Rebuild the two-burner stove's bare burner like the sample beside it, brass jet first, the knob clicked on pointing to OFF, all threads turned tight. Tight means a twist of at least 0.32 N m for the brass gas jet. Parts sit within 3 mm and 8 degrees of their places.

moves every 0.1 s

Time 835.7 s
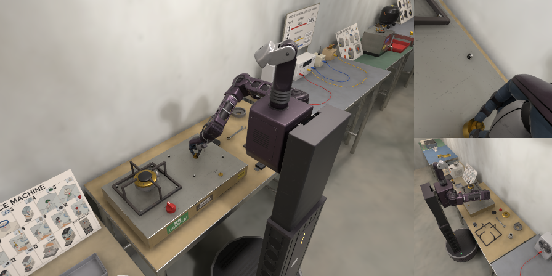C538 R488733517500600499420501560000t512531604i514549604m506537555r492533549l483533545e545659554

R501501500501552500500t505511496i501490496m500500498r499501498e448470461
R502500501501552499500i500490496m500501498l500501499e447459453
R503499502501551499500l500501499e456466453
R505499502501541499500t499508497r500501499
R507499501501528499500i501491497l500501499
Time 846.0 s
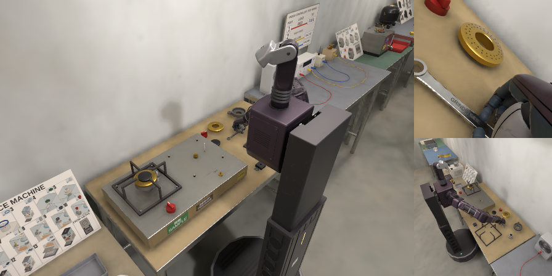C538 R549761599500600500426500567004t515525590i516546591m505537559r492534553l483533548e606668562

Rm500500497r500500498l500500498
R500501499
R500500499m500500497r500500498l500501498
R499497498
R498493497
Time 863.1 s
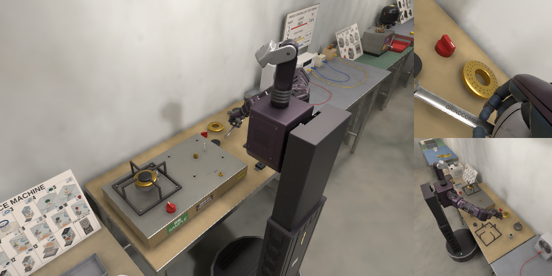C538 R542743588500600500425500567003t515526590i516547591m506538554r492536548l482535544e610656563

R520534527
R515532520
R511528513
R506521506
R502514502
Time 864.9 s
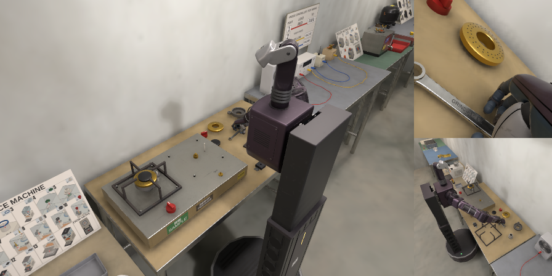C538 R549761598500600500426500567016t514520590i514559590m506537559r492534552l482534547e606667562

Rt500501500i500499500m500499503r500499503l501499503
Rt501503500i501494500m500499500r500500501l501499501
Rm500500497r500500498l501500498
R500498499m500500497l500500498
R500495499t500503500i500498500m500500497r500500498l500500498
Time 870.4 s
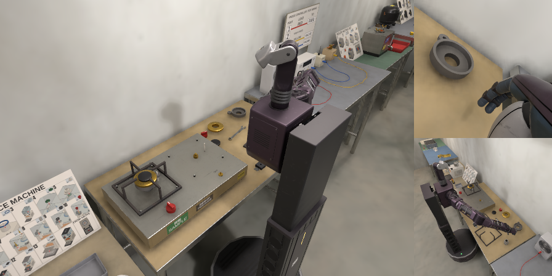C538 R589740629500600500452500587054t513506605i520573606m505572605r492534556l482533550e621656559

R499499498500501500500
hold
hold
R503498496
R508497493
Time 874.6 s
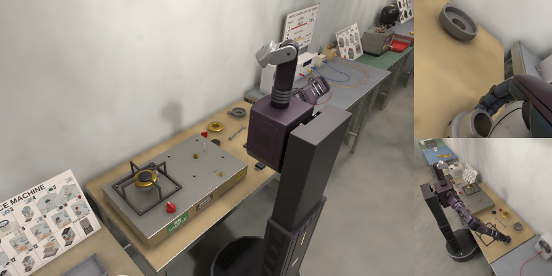C538 R608750619500600500452500588030t512517604i520559605m505559605r492533550l482533545e631661552

hold
R499496499r499501499l500501499
R498492498
R494485495500498500500
R489480491500496500500
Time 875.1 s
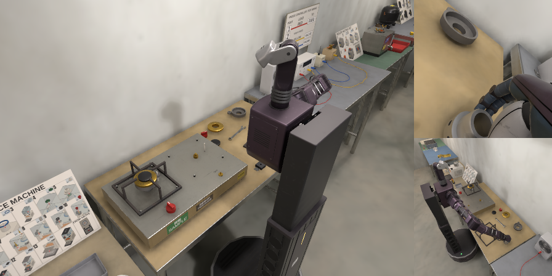C538 R607746619500600500450500587030t512517604i520559605m505559605r491534548l482535543e632659552

R482475484500494500500i500495499r500501499
R474473477500492500500t501513498i500494499m500494498
R466472470500490500500t501514498i499493499r500501499
R461472465500489500500t501515497m499493498r500501499
R459472463500489500500
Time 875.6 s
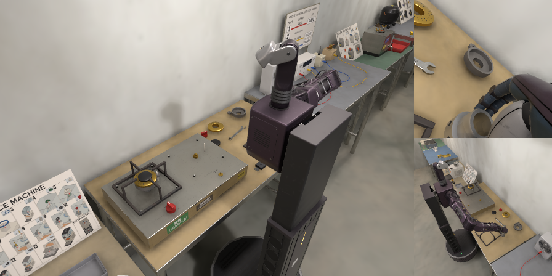C538 R594735608500600501439500579029t512517605i520559606m505559605r492535547l482535543e640651547

R458473463499489500500i499493498r500501500
R457475463499489500500
R455477465499490500500
R454479469500491500500
R451480472500491500500
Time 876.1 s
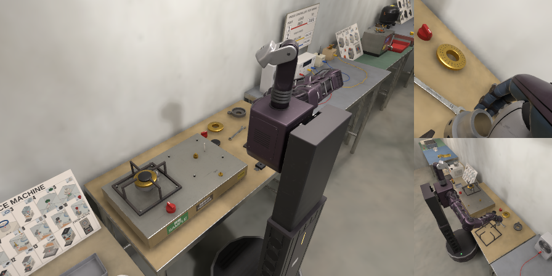C538 R570722590501600501425500567029t512517604i520559605m505559605r492536547l482535543e641649545

R448482475499492500500
R446484478499493500500
R445486478499494501500e471505523
R445488476500495501500e465504523
R447488473500495500500
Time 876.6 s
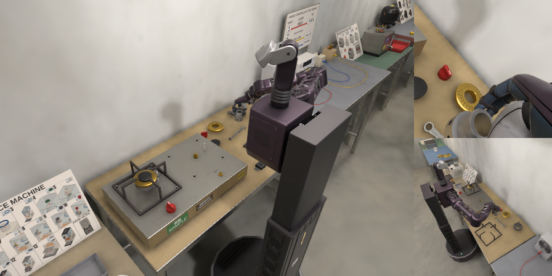C538 R543714579500600500419500558029t512517604i520559605m505559605r492536547l482535543e628651555

R450490470500496500500
R451490468500497500500
R453492465500498501500
R455493462500498500500
R457493459500498500500e451504511
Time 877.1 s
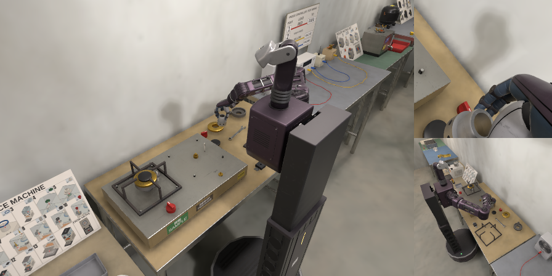C538 R522711565500600500416500555029t512517604i520559605m505559605r492536547l482535543e607655564

R459493456500498500500e449503508
R462494454e447504504
R465496452500499500500e447504501
R468496450e445497498
R471499449500499500500e442487494
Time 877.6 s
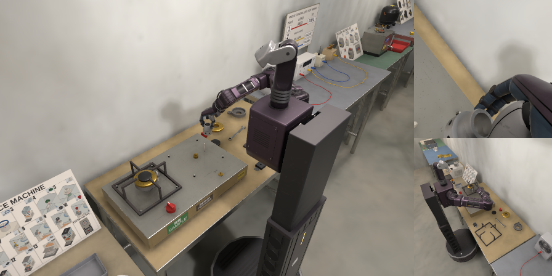C538 R501708539500600500415500553029t512517604i520559605m505559605r492536547l482535543e579656566

R473503449e440482489
R476512453e442483484
R478519459e445486479
R482525468e454490479
R486526478
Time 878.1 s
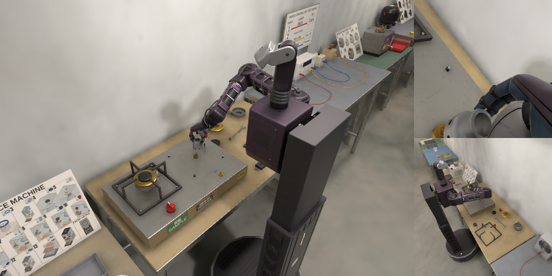C538 R490717520500600500415500552029t512517604i520559605m505559605r492536547l482535543e551649558

R491521487e476496486
R495515493
R498507497e493494496
R500503499e498501498
Re500498500
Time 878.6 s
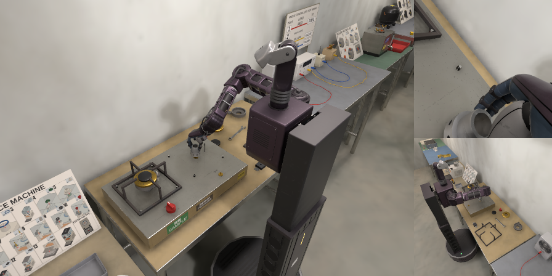C538 R488723518500600500415500552029t512517604i520559605m505559605r492536547l482535543e544648554

hold
Rt500514497
R500499498
hold
hold
R500501499
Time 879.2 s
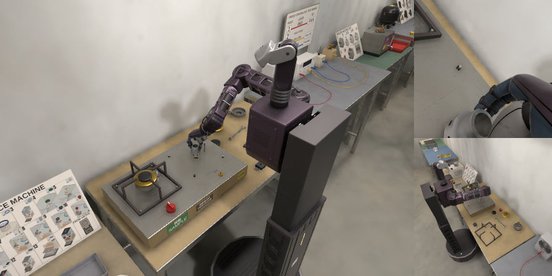C538 R488723517500600500415500552029t512517604i520559605m505559605r492536547l482535543e544648554

R500502499501499500500
R500504499502499500500
R500506499
R500509499
R500509499
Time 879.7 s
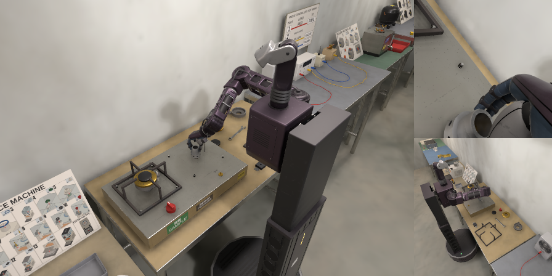C538 R488726518500600501414499552029t512517604i520559605m505559605r492536547l482535543e544650554

R500508498
R500506498
hold
R500501499
hold
Rm501493497
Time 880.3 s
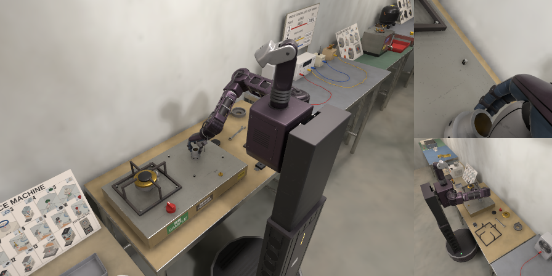C538 R488728517500600501414499551029t512517604i520559605m505559605r492536547l482535543e543653553

hold
hold
hold
R501500499
R502501498
hold
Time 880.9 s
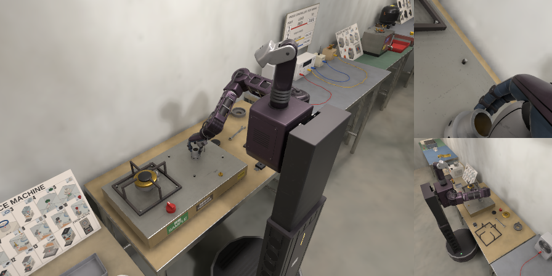C538 R488728518500600501414499552029t511517604i520559605m506560605r492536547l482535543e543653554

hold
R501501499t502512498i499494499m500493498
Rt501505499i500497499m500497499
Rt500499500i500501500m500501500
Rt500497500i500503500m500503500
Rt500495500i500504500m500504500
Rt500489500i500512500m500512500r500498502l500500502
Rt501491500m500510500r500497503l500499503
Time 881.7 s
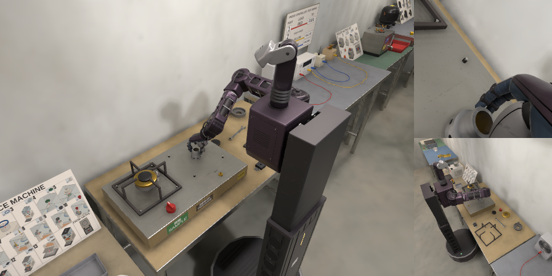C538 R488729518500600501414500552038t512514604i520564605m506564605r492536547l482535543e544653554

Ri500507500r500499505l500498505
Rr500500504
Rr500500502l500500502
Rr500500502l501500501
Rl501500501
Rr500500502
Rr500500502l500500501
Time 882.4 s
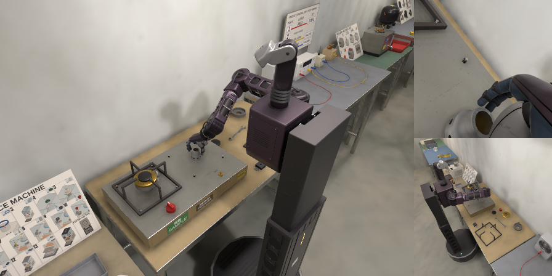C538 R488729517500600501414499552054t512506604i520573605m506573605r492534554l482533549e544653554

R500499499l500500501
R500497499
R500495498
R500489498
R500484499e499485500
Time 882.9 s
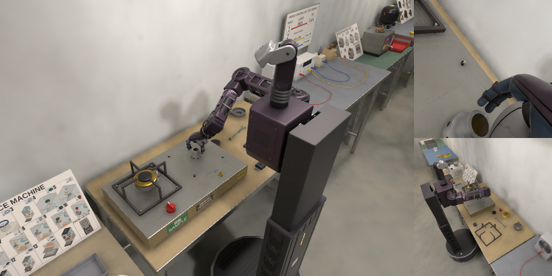C538 R488726517500600501414499551054t512506604i520573605m506573605r492534555l482533550e544652554

R500480499e500482501
R500479499
R500481499
R500485499
R500492499
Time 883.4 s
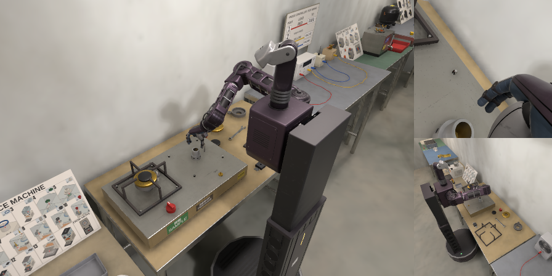C538 R488717517500600501414499551054t512506604i520573605m506573605r492534555l482533550e545644554

hold
hold
hold
B499498502
B497492509
B495481521
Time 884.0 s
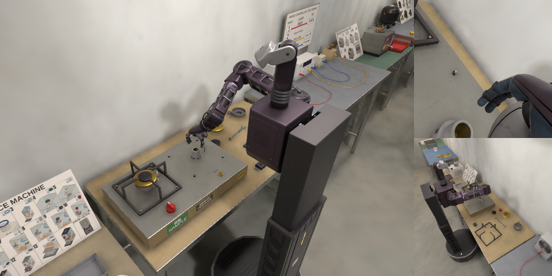C538 R488717517500600501414500551054t512506604i520573605m506573605r492534555l482533550e545644555

B492469534
B489458546
B487450554
B486443562
B486439567
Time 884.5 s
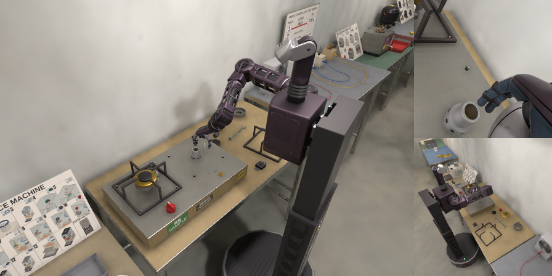C538 R498717514500600501407499536054t512506604i520573605m506573605r492534555l482533550e547644561

B485437569
B485438568
B486440566
B487446559
B488453551
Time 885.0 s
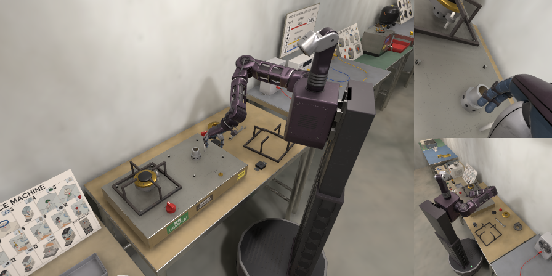C538 R511717514499600501401499512054t512506604i520573605m506573605r492534555l482533550e547644570

B490463541
R499500497501500500500 B493473530
B496485517
hold
hold
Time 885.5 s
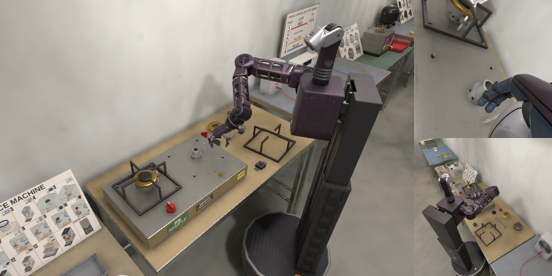C538 R516717514499600502400499503054t512506604i520573605m506573605r492534555l482533550e547644573

R500500498
hold
hold
hold
Rt500497501i499504501m499502501r500499503l500500501
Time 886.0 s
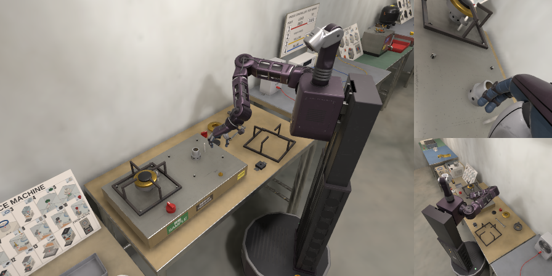C538 R516717514499600502400499503054t512506604i520573605m506573605r492534555l482533550e547644574

Rt500491501i498510501m499507501r499500518l501497509
Rt500487499i498513499m498513500r498519541l500506530
Rt500488498i498511498m498514500r498545543l496532539
Rr499554525l492555525
Rr500534506l494547505
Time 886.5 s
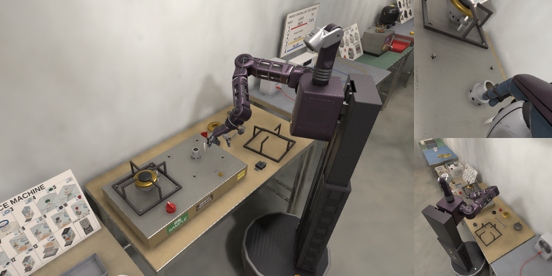C538 R516717514499600502400499503080t512491604i518588605m503589606r490572604l479562592e547644574

Rr500516498l498525494
Rm500500499r500507499l500508496
R501500501500499500500t500510501i500486501m500490499r500491499l501492504
R502500507500498499500t500511501i500485501m500488499r500489500l500493504
R502500517500496498500t500514500i500487500m500488500r500490499
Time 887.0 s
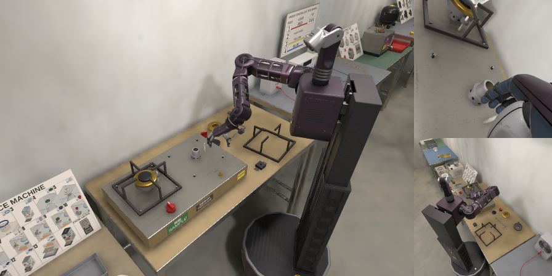C538 R516717515500600502400500502069t512498605i517577605m503581605r490579602l476580590e548644575

R501501529500493498500t500512500i500489500m500487500r500489500l500490502
R500502540500490497500t500513500i500487500m500488500r500488500l501489502e525490536
R499503549501487496500t500514500i500488500m500488500r500488500l500486501e531486539
R499503555501486495500t500512500i500490500m500488500r500488500l500489500e537489541
R500504557501487495500t500509500i500495500m500493500r500495500l500491500e541499541
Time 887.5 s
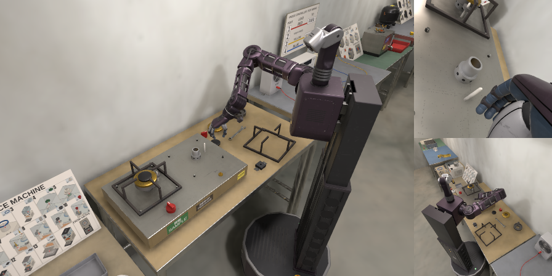C538 R516718536506600503402506484031t512517604i517560605m503562605r490562602l477563592e561639592

R502505558501487495500t500502500i500497500m500495500r500495500l500496500e543507538
R505507557501487495500t500499500m501500500l500498500e543512533
R509507555501487496500t501504499i500496499m500498500e541511527
R512508555502487496500t500502500i500499500e540510523
R515509554503487496500t500504499i500498500e536509518
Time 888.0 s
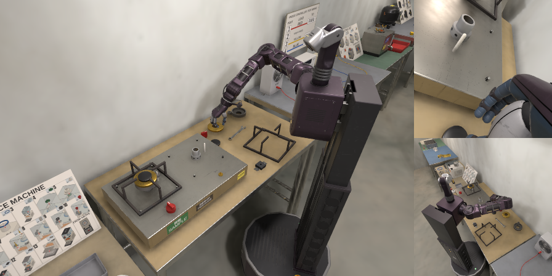C538 R520722565513599506408514463021t513522604i517555605m503557605r490558602l477559592e582644608

R518510552503487496500t500500501i500501500e533508514
R522511552503486496500t500499500i500501500
R525511550503486495500
R528512549503486495500
R529513546503486496500
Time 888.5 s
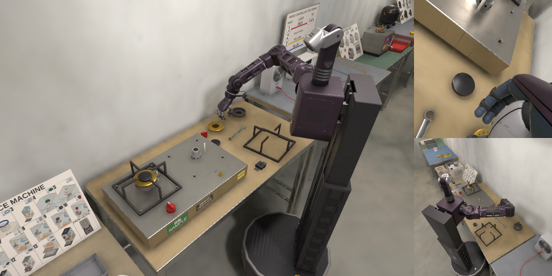C538 R532727592518597513420522444022t513522604i517556605m503557605r490557602l477559592e598648614

R529516547503486496500
R527516547504486496500
R523517548504486496500e505508501
R519518549504486497500e499508499
R516518550504486497500e491511498
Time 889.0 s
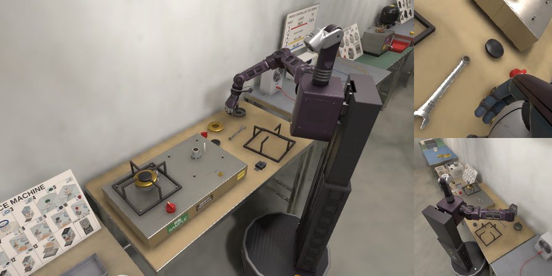C538 R545736616520595523437530428022t513522604i517556605m503557605r490557602l477559592e604652615

R515519549505487497500
R512517543505488497500
R510513534504491498500
R507509522502493499500
R504505512502496499500
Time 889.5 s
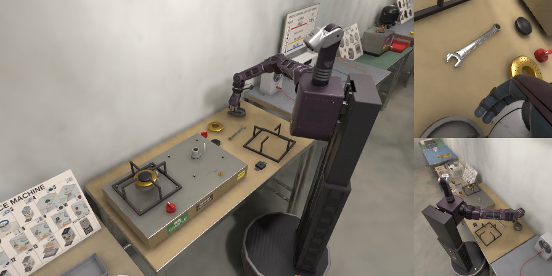C538 R551744637518593531452536420022t513522604i517556605m503557605r490557602l477559592e598659613

R502502505
hold
R500499499
hold
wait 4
R500498498
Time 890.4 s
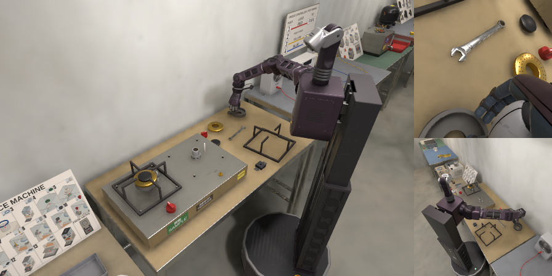C538 R551744638519593532454537420022t513522604i517556605m503557605r490557602l477559592e597660613

hold
hold
hold
R498502498
R496506497
R494511495
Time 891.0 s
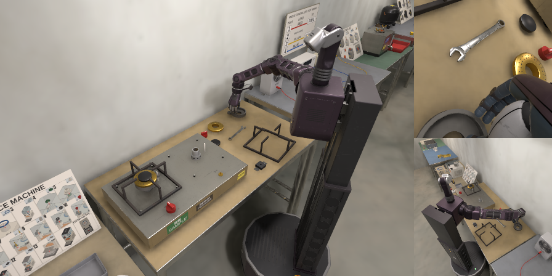C538 R550745638519593532454537420022t513522604i517556605m503557605r490557602l477559592e596661612

R494515495
R494517495
R496516497t500504500i500496500m500495500r500495500l500495500
R498512497500499501500
R500507498t500504500i500496500m500495500r500495500l500494500
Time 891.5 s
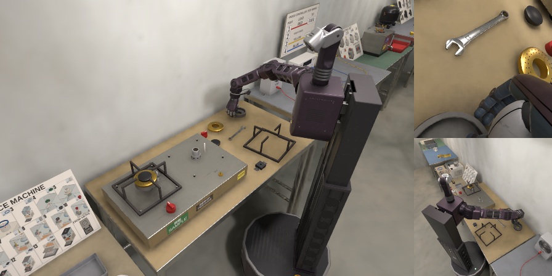C538 R547753636518593532454537419016t513524604i517554605m503553605r490554602l476555592e591667609

R500503499t500503500i500495500m500495500r500495500l500494500
Rt500503500m500495500r500495500l500494500
Rt500503500i500495500m500495500r500495500l501494500
Rt500504500i501500500m500495500r500495500l501494500
Rt500504500i500501500m500495500r500495500
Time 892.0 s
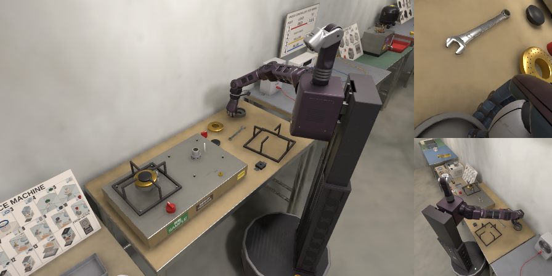C538 R547754636518593532454537419006t513529604i518549606m503547606r490547602l477546592e591668609

Rt500504500m500500499r500496500
Rt500504500
Rt500506498i500495499m500496498r500497500l500499500
Rt502520491i499487495m501490497
Rt505532481i499480491m501486494
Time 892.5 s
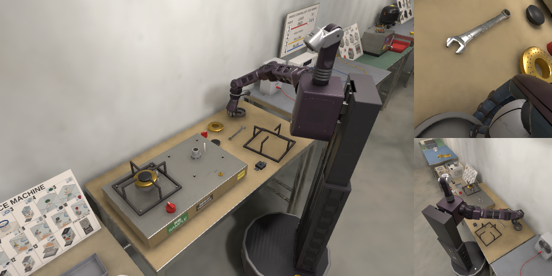C538 R547754636518593532454537419001t513533604i517548605m503547606r490541603l477543592e591668609

Rt505532480i499481491m501486493
R501498499t503525486i500487494m502489494
R501495498t503524487
R499489496501502500500t501524487
R497483492501505500500e504483506
